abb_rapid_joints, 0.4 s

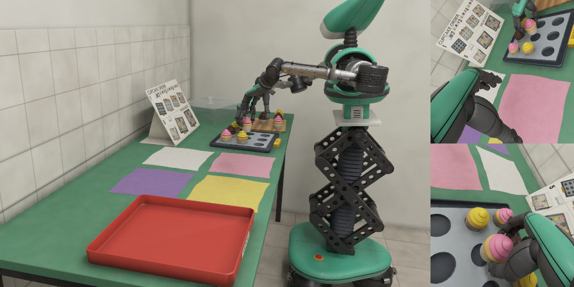R joints 60 32 -67 104 48 -64 22, 493 11 95, 0 0 -100, 73 69 0, 46, tips 15 15 124, 24 77 125, 6 75 125, -10 41 62, -22 40 56. L joints 83 101 -74 116 114 -62 -35, 396 371 233, -1 1 -100, -70 72 1, 96, tips 15 12 123, 21 -106 124, 4 -106 125, -13 -107 122, -28 -104 102. Torso joints 277. Base. Camera 241 1885 585, 20 -93 -30, -98 -22 2
T_ROB_R: MoveAbsJ [60.1,31.8,-67.2,103.5,48.3,-64.0,22.2], vmax, fine, tool0;
T_ROB_R: g_MoveTo 46.4;
T_ROB_R: Set_thumb [15.1,14.6,124.3];
T_ROB_R: Set_index [23.7,76.7,125.3];
T_ROB_R: Set_middle [6.3,75.3,125.1];
T_ROB_R: Set_ring [-9.7,41.3,61.9];
T_ROB_R: Set_little [-21.5,40.2,56.0];
T_ROB_L: MoveAbsJ [82.9,100.9,-73.6,115.9,113.9,-61.8,-35.0], vmax, fine, tool0;
T_ROB_L: g_MoveTo 96.0;
T_ROB_L: Set_thumb [15.1,12.0,123.1];
T_ROB_L: Set_index [21.1,-105.7,124.2];
T_ROB_L: Set_middle [4.0,-106.3,125.3];
T_ROB_L: Set_ring [-12.5,-106.8,121.6];
T_ROB_L: Set_little [-28.1,-104.4,102.2];
Set_torso [276.7];
Set_base [0.0,0.0,0.0];

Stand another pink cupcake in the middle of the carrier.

T_ROB_R: MoveAbsJ [56.5,31.5,-68.8,100.8,44.9,-59.4,21.5], vmax, fine, tool0;
T_ROB_R: g_MoveTo 31.3;
T_ROB_R: Set_thumb [15.5,18.0,124.0];
T_ROB_R: Set_index [23.5,74.6,125.0];
T_ROB_R: Set_middle [6.4,74.2,124.8];
T_ROB_R: Set_ring [-9.7,41.4,61.9];
T_ROB_R: Set_little [-21.3,40.3,56.0];
Set_base [0.0,0.1,0.0];
